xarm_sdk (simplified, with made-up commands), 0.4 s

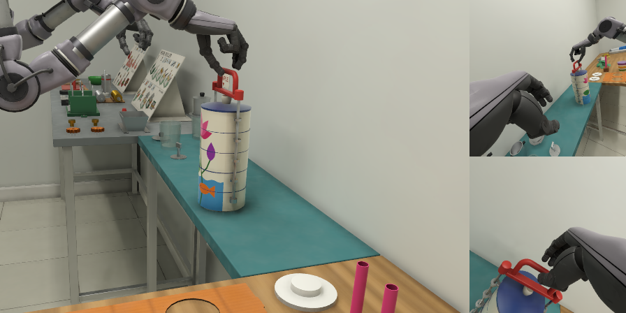R 525 -280 320, 39 3 -92, 92 1 39, 22, tips 15 28 125, 22 64 126, 5 64 125, -12 41 59, -28 39 54. L 399 162 325, 3 -53 -85, -73 57 -38, 37, tips 15 -21 124, 23 -73 126, 5 -72 125, -11 -40 66, -27 -37 59. Base. Camera 164 -1235 414, 36 89 -28, 93 -36 5
right.set_servo_cartesian([525.4, -279.6, 320.0, 156.8, -1.3, 90.9])
right.set_gripper_position(193)
right.move_thumb(14.7, 27.5, 124.7)
right.move_index(22.0, 64.5, 125.7)
right.move_middle(5.0, 64.1, 125.2)
right.move_ring(-11.5, 41.1, 59.2)
right.move_little(-27.5, 39.3, 53.6)
left.set_servo_cartesian([399.3, 161.5, 324.9, -156.1, -21.7, -137.0])
left.set_gripper_position(324)
left.move_thumb(15.0, -20.8, 124.3)
left.move_index(22.8, -72.6, 125.6)
left.move_middle(5.0, -72.1, 125.0)
left.move_ring(-11.3, -40.1, 65.9)
left.move_little(-27.0, -37.4, 59.4)
base.move(0.0, 0.0, 0.0)

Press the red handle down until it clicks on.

right.set_servo_cartesian([520.9, -280.3, 355.6, 156.9, -1.2, 90.9])
right.set_gripper_position(267)
right.move_thumb(14.7, 24.1, 124.7)
right.move_index(22.8, 69.1, 126.0)
right.move_middle(5.0, 69.6, 125.2)
right.move_ring(-11.5, 40.1, 65.2)
right.move_little(-27.4, 37.8, 59.5)
left.set_servo_cartesian([399.4, 161.4, 324.9, -156.1, -21.7, -137.0])
left.set_gripper_position(325)
left.move_thumb(15.4, -20.3, 124.8)
left.move_index(23.3, -72.3, 125.8)
left.move_middle(5.0, -71.4, 125.3)
left.move_ring(-11.3, -39.7, 65.8)
left.move_little(-27.3, -37.3, 58.9)
base.move(0.1, -0.1, 0.0)
